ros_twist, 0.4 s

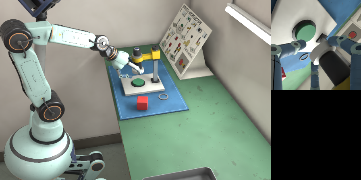R 406 83 97, 65 8 -76, 75 9 65, 54, tips 0 -30 144, 34 16 145, -35 17 146. Base. Camera 160 -1113 852, 16 80 -58, 97 -22 -3

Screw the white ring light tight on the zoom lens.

twist: {linear: {x: 0.004, y: -0.012, z: 0.002}, angular: {x: -0.01, y: 0.00, z: 0.47}}
gripper: {position: 0.039}
thumb: {thumb_x: 0.000, thumb_y: 0.000, thumb_z: 0.000}
index: {index_x: 0.000, index_y: 0.000, index_z: 0.000}
middle: {middle_x: 0.000, middle_y: 0.000, middle_z: 0.000}
cmd_vel: {linear: {x: 0.000, y: 0.000}, angular: {z: 0.000}}
